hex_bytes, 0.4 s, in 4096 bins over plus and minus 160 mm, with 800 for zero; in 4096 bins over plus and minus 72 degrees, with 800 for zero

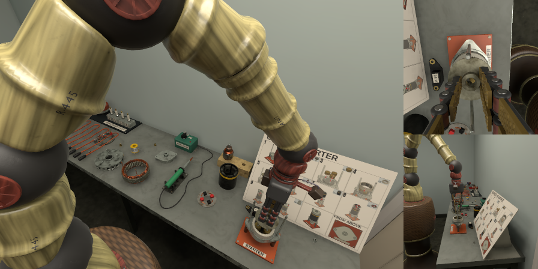R 219 550 336, 0 100 0, -50 0 -87, 27. Base. Camera 710, 1 60 80, 100 -2 0

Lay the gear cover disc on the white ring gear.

7F88019747FE7FD800E03800800800
